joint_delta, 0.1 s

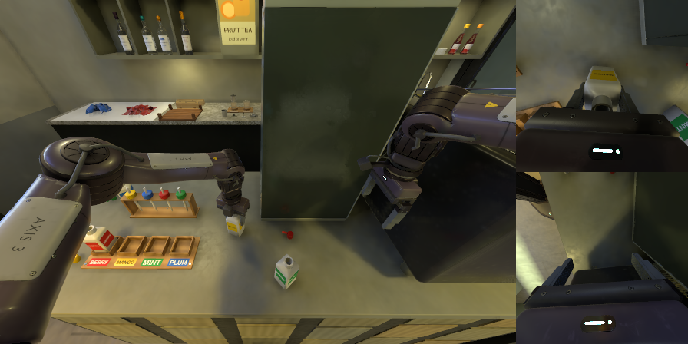R joints 148 51 -146 105 -76 30 -138, 463 -339 261, 0 0 -100, 100 -3 0, 110. L joints 101 15 -121 76 -64 17 -49, 553 89 74, 0 0 -100, -36 -93 0, 54. Torso joints 824. Base. Camera 143 -2 646, 78 0 -63, 0 -100 0

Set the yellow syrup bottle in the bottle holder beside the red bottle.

R500500500501500500500500 L506504503507496499504494 B500500500
